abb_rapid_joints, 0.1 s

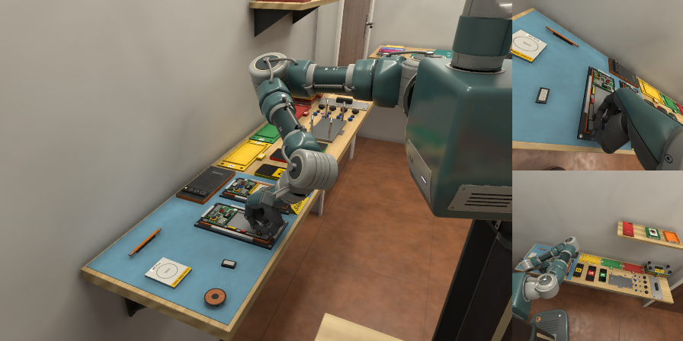R joints 86 25 -112 132 51 -108 148, 378 -53 813, 1 -1 -100, 79 -61 1, 0, tips 17 40 106, 20 51 106, 6 43 72, -10 40 64, -21 39 58. Torso joints 624. Base. Camera 332 595 1325, 8 -87 -48, -100 -9 0
MoveAbsJ [86.3,25.0,-112.3,132.5,51.5,-107.5,147.9], vmax, fine, tool0;
g_MoveTo 0.0;
Set_thumb [17.4,39.9,105.7];
Set_index [19.7,50.8,106.2];
Set_middle [5.9,43.1,71.6];
Set_ring [-9.8,40.1,64.1];
Set_little [-21.4,39.0,58.1];
Set_torso [623.7];
Set_base [0.0,0.0,0.0];

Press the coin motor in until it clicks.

MoveAbsJ [85.1,24.0,-114.8,130.9,49.7,-105.7,148.7], vmax, fine, tool0;
Set_thumb [17.5,42.1,104.7];
Set_index [19.9,48.4,106.4];
Set_middle [5.9,43.0,69.3];
Set_ring [-9.8,40.6,61.7];
Set_little [-21.3,39.5,56.0];
Set_torso [622.0];
Set_base [0.0,-0.1,0.0];
